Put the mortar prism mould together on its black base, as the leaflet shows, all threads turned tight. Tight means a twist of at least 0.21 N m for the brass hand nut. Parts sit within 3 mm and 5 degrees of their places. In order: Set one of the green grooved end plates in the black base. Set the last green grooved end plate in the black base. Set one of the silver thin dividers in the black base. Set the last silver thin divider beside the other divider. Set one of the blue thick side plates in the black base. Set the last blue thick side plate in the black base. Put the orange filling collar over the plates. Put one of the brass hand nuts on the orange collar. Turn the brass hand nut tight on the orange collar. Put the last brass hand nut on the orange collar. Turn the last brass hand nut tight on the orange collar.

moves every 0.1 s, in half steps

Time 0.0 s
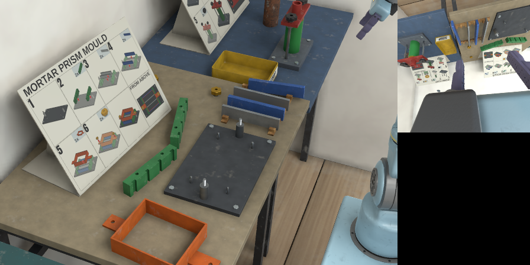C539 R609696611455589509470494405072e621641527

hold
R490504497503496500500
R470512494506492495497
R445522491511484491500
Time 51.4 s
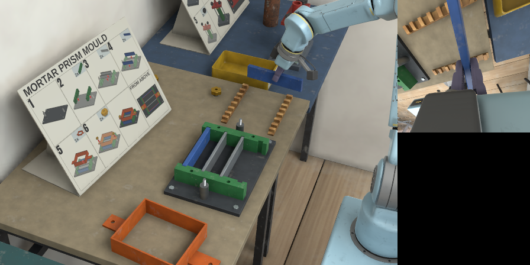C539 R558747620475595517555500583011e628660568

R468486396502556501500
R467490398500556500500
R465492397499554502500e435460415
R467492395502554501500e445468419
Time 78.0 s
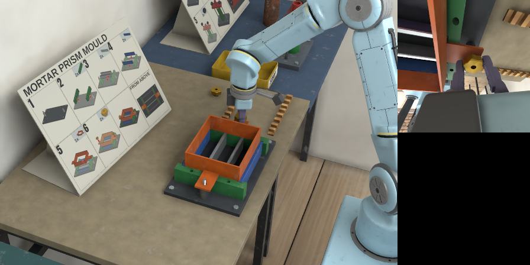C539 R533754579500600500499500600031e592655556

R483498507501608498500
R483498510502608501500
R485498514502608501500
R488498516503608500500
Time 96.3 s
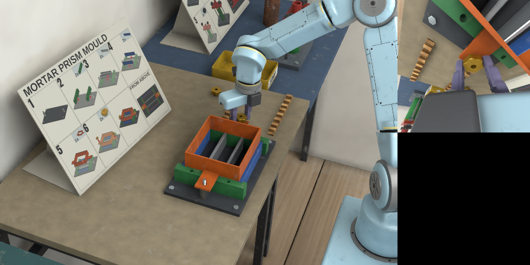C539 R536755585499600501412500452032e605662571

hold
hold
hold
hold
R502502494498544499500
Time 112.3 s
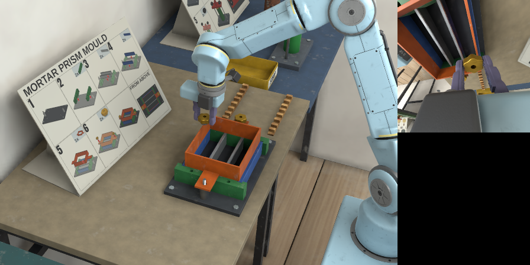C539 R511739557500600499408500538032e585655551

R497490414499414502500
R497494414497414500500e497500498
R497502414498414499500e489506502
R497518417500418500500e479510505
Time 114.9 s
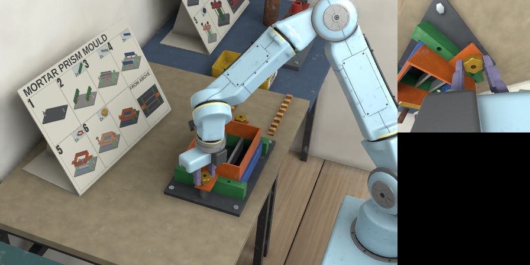C539 R511754525500600499416500445032e575659550

R506500487504602501500
R502500487503604500500
R500500486503606500500
R498500486501606498500
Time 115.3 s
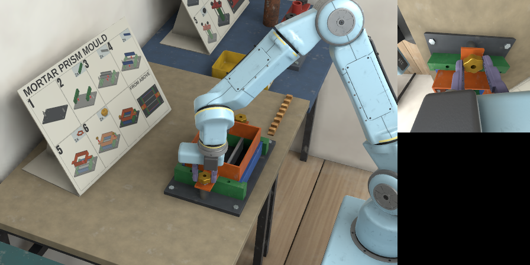C539 R512754522500600501402500521032e574655540

R495500487501606498500
R492500487501606498500
R490500490501606498500
R487500494501610498500
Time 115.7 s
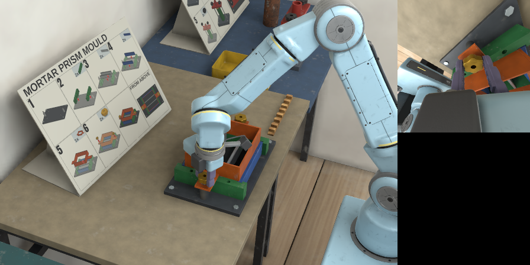C539 R510754520501600501448500585032e572653531

R486500495501610498500
R484500498500610500500
R484500501500610500500e489502480
R487500505503612500500e489502480
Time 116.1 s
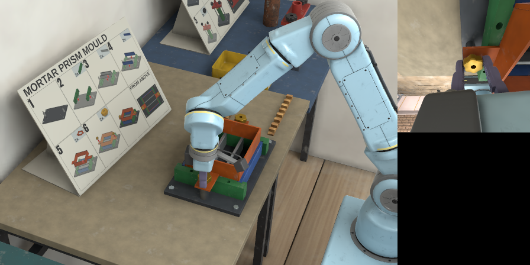C539 R507754519501600500530500596032e570653525

R487500508503614500500
R489500512503618500500
R491500513503616500500
R494500515503616500500
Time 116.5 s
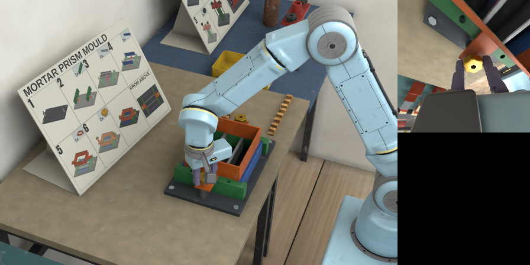C539 R505754521500600499593500537032e568653520

R497500518503616500500
R500500517502616501500
R504500518502616501500
R508500516502614501500
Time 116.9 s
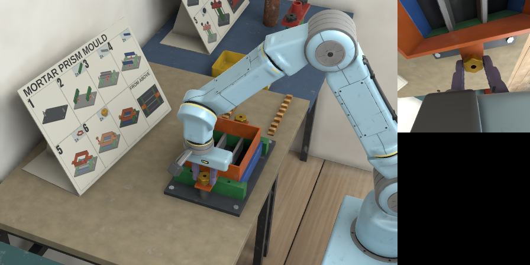C539 R505754525500600499587500451032e567653514

R511500513502614501500e504496481
R512498511503614500500
R514500508502608501510
R511500505502572501500
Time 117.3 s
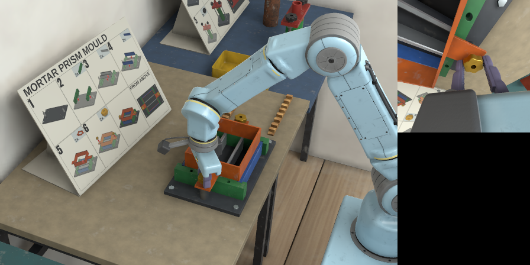C539 R507755527499600499519499402032e567652509

R504500505502528501500
hold
hold
hold
hold
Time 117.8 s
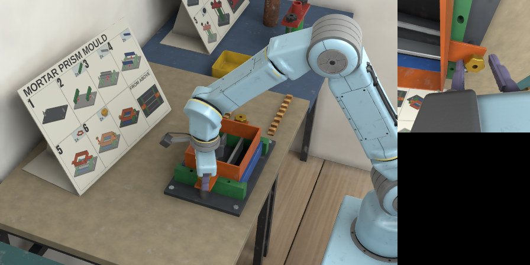C539 R508755527499600500507500400042e568652508

R493500500500452500500
R484500498498406499500
R482500494500390497500
R484500488500386500500
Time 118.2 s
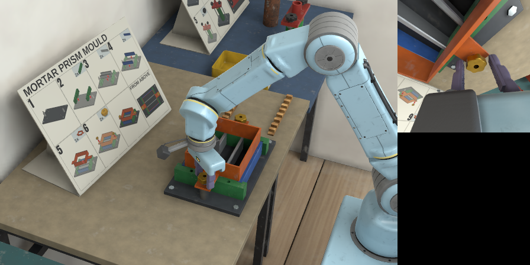C539 R505754527500600499560500420042e567653513

R487500484500386500500
R491500481500384500500
R496502478498384499500
R501500478498386499500
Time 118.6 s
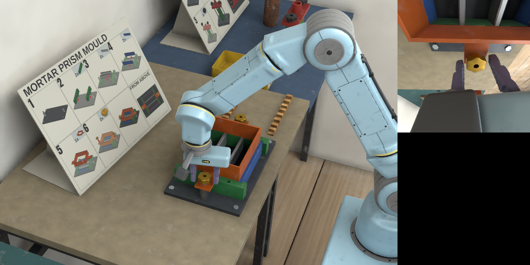C539 R503754523500600499600500496042e566653517

R504500481500384500500
R510500483500384500500e508500527
R513500485500384500500e511500530
R516500487500384500500
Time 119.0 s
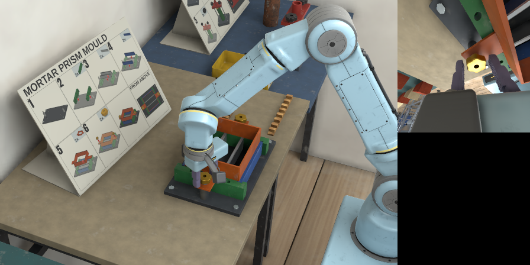C539 R505754519501600499566500575042e568653523

R520500489500386500500
R521500495500388500500
R522500501500388500500
R519500504500390500500
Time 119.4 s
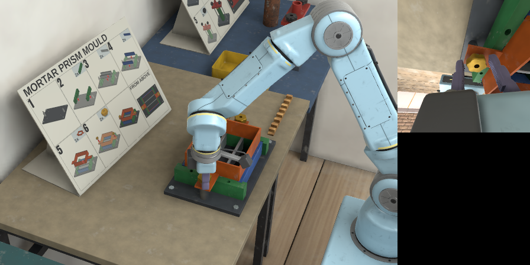C539 R509754518500600500486500599042e571653528

R517500510498390499500
R515500513498394499500
R512500514500394500500
R508500516500394500500e511508543
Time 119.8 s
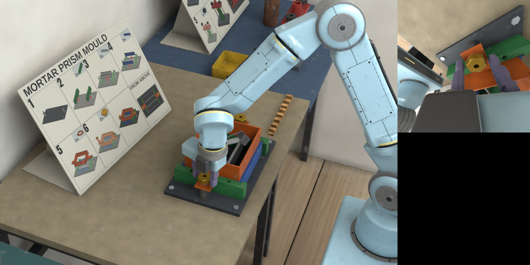C539 R513754520501600501417500556042e574653535

R506500519500394500500
R503502520499394502500
R497500518499394502500
R493500517500396500500
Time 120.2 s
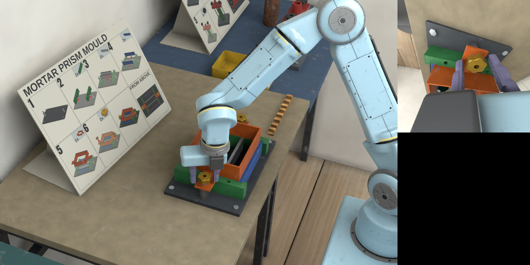C539 R513754524499600501402499478042e576656544

R488500514500400500479
R488500506500436500500
R494502501500478500500
hold
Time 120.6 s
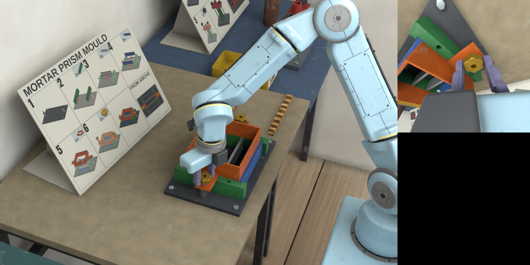C539 R511754526499600501424500435032e575659550

R501502498
hold
hold
hold
hold
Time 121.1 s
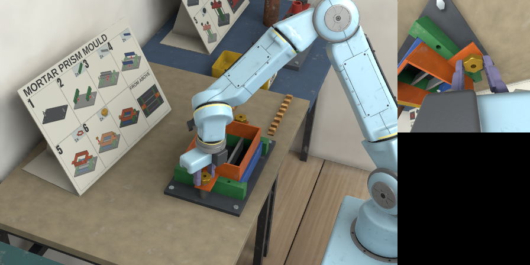C539 R511754526499600501424500435032e575659550

R505502493498546499500
R508502489498590499500
R506500485501606498500
R503500485501606498500e496486465
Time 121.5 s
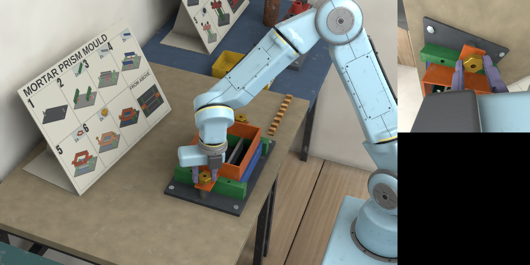C539 R512754524500600501400500492032e575656543

R499502484500606500500
R496502485500608500500
R493502485500608500500
R490502486500606500500
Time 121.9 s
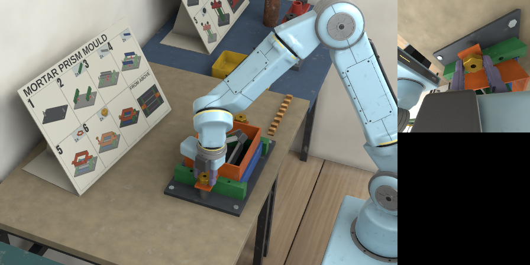C539 R512754521500600501420499560032e574654536

R488502489500604500500
R486502492500610500500
R485502494500610500500
R482502497500610500500
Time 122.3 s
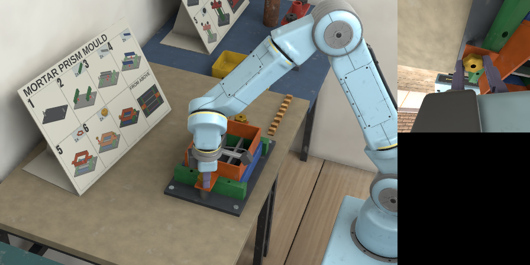C539 R509754519501600500501500600032e571653528

R483502500500612500500
R484502506500612500500e487504481
R484502508500616500500e488504482
R486502512500616500500e489502477
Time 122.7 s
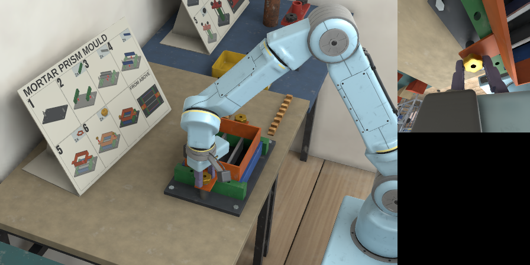C539 R505754520500600499577500564032e569653523

R490502515500618500500e492502477
R493502517500618500500e493500478
R497502518500616500500e495500477
R502500518502616501500e496498478
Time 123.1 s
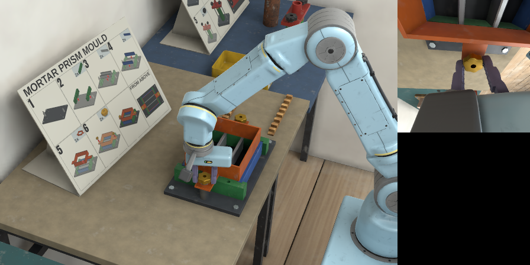C539 R504755523500600499600500491032e567653518

R506500516502616501500
R508500516500616500500
R512500514502616501500
R515500510502616501500
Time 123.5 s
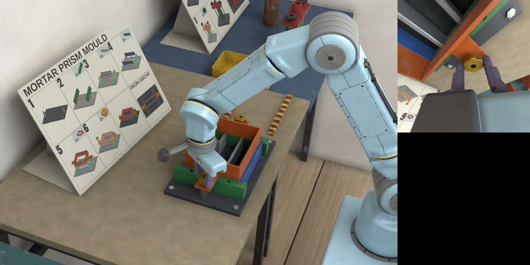C539 R506755526499600499546500411032e567653512

R517500507502606501510
R512500504502568501500
R504500501500524500500
R502500501
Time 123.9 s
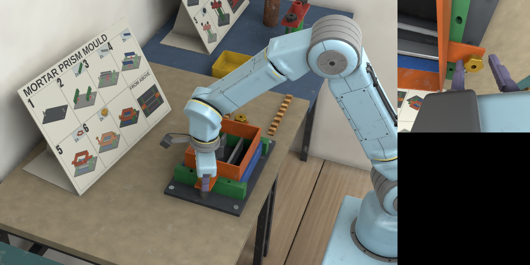C539 R508755527499600499506499400042e567652508

hold
hold
hold
R492500501500452500500
R482500502500406500500
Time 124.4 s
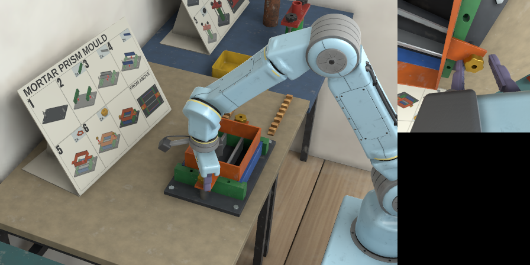C539 R507755527499600499521500402042e567652509

R481500496500388500500
R484500488500386500500
R487502484501384498500e498506530
R491502481501386498500e499504529
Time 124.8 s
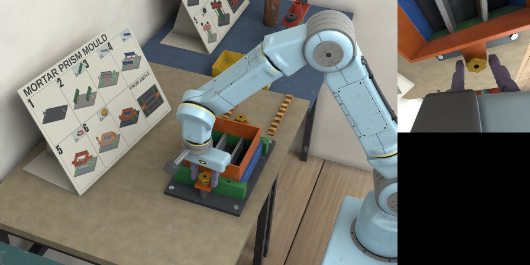C539 R503755524500600500593500464042e566653516

R497500480498384499500
R501500478498384499500
R505500479500384500500
R509500480500384500500
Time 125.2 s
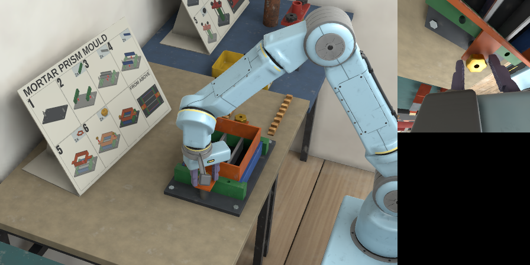C539 R504755520500600499587500550042e567654520

R513500485500384500500
R517500490498384499500
R520500492498384499500
R521500495500388500500
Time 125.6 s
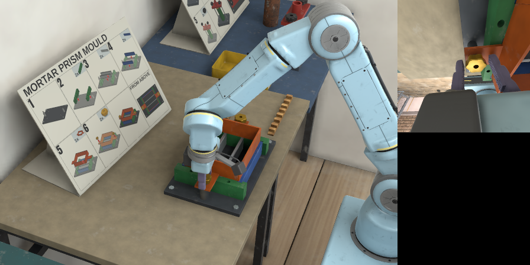C539 R508755518501600500517500599042e569653526

R520500499500392500500
R519500504500390500500e514500535
R519502508500392500500
R515500513500392500500
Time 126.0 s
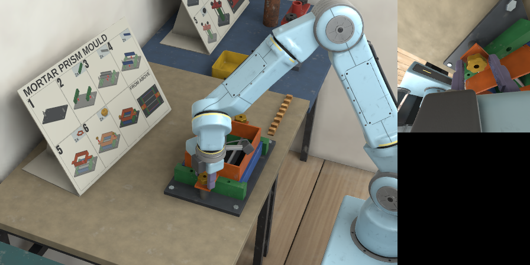C539 R511755519501600501447500585042e572653532

R512500514500392500500
R508500516498394499500
R506500519498394499500
R502500521499396502500
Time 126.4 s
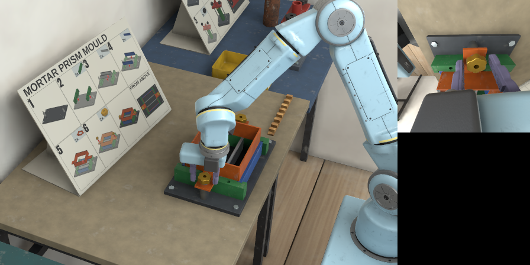C539 R513755522501600501402500518042e575655540

R499500519499396502500
R493500517500392500500
R486502512500398500479e496526547
R488500506500436500500
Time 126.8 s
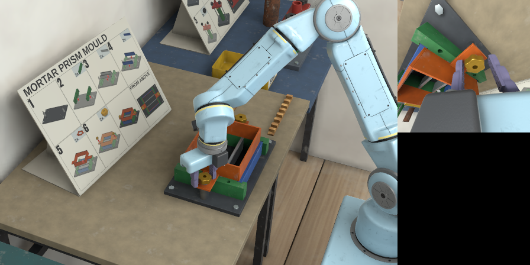C539 R511755526499600501422500438037e575659549

R494500501500478500500
hold
R501500498
hold
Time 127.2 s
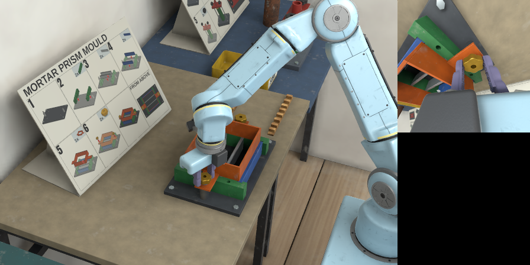C539 R511755526499600501424500435032e575660551

hold
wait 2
R505500493498546499500
R508500489498590499500
R505500486500604500500
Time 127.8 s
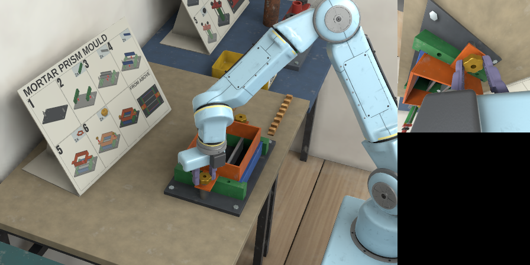C539 R512755525499600501407500464032e575658547

R503500485500606500500
R499500484500606500500
R496500485501606498500
R493500485500606500500
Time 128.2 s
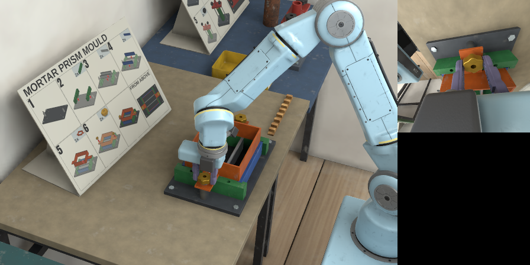C539 R512755522500600501405500533032e574654537

R489500487500606500500e489496470
R488500489500606500500e487498474
R486500492500608500500
R483500496500610500500
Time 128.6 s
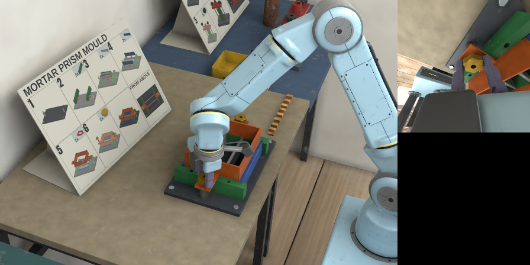C539 R510755519501600500469500595032e572653531

R482500497500610500500
R482500502500610500500
R482500504500614500500
R484500508500616500500
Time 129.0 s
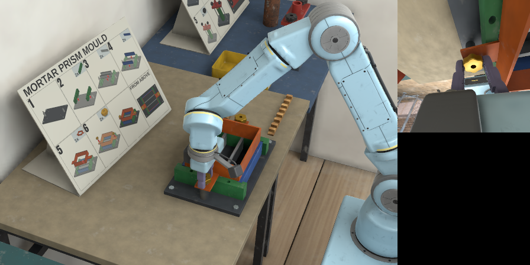C539 R507755519501600500551500586032e569653524

R486500512500616500500
R490500515500616500500e491502481
R493500517500616500500e494502484
R497500518501616498500e495500479
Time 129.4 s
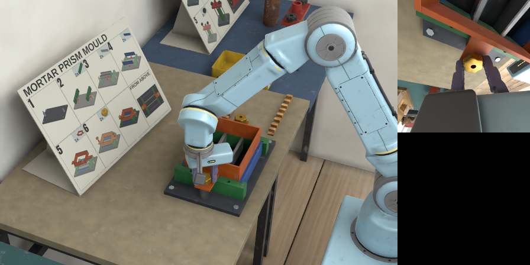C539 R504755522500600499599500513032e567653519

R502500518501614498500e496498478
R504500518500616500500e497498476
R508500516500616500500e501498474
R512500514503616500500e502498472
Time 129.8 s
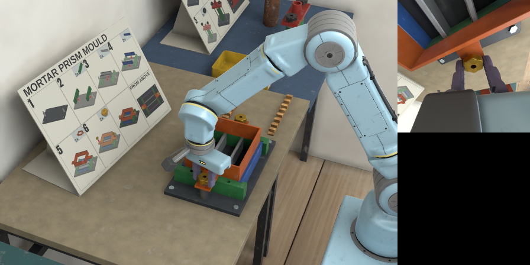C539 R505755525499600499573500431032e567653514

R515500510503614500500
R514500508502606501510
R511498505502568501500
R505500503500524500500
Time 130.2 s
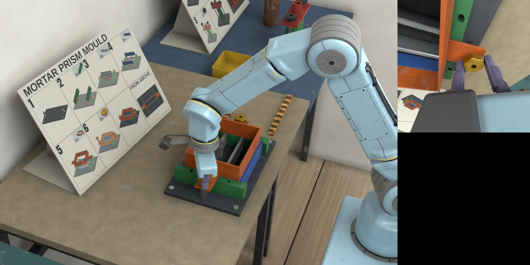C539 R507755527499600500509500400038e567652509

R502500501
hold
hold
hold
hold
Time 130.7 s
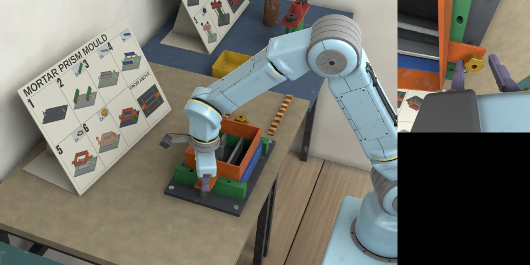C539 R508755527499600499507499400042e567652509

R492500501500452500500
R484502501501406498500
R481502496501388498500
R482500487500386500500
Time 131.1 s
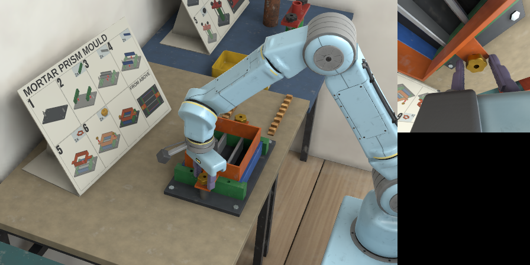C539 R504755526499600500569500427042e566653512

R487500484498382499500
R493502483498386499500
R495500479498386499500
R501500478500384500500e505500528
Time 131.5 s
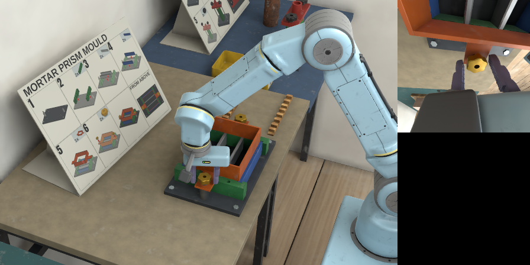C539 R503755522500600499600500508042e566654518

R505500479500384500500
R510500483500386500500
R514500483500384500500
R516500487498384499500
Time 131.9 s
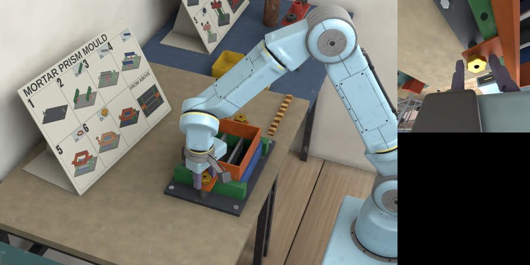C539 R505755518500600500556500583042e568654523

R517500493498388499500
R520500497500388500500
R522500501500388500500
R519500504500390500500
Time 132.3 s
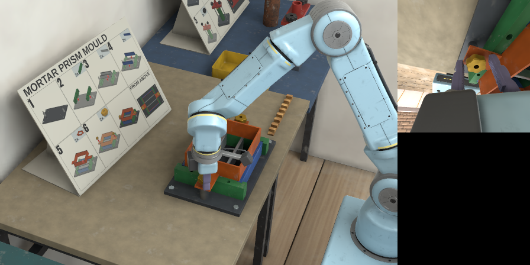C539 R509755518501600500485500599042e571653528

R519500508500392500500e515502538
R516500512500392500500e515504540
R511500515498394499500
R508500516498394499500
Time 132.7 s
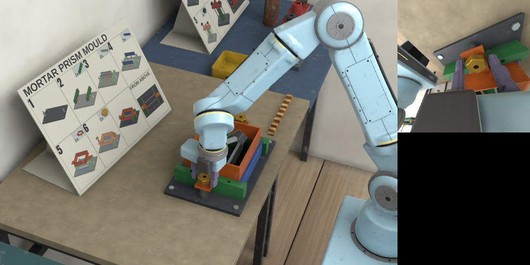C539 R512755520501600501417500556042e574654536

R506500519499394502500
R503500520499396502500
R497500518500396500500
R491502516500396500500
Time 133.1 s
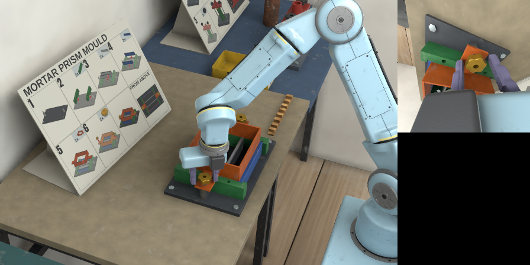C539 R513755524500600501402500478042e575656545

R488500514500402500479
R490500507500436500500
R492500501498474499500
hold
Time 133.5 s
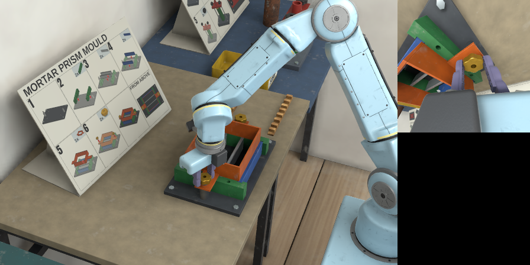C539 R511755526500600500425500434032e574660550

hold
R505500493500546500500
R508500489500592500500e502484470
R506500485500606500500e499482463
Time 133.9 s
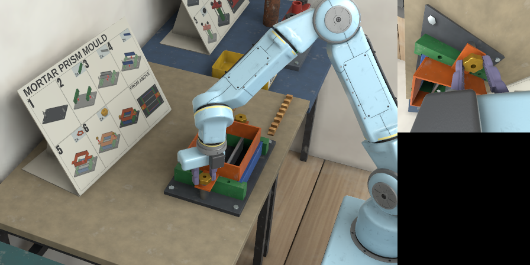C539 R512755525500600500404500473032e574658547

R503500485500606500500e497482459
R500500483501606498500e495486459
R496500485501606498500e492490460
R492500484501608498500e489492460
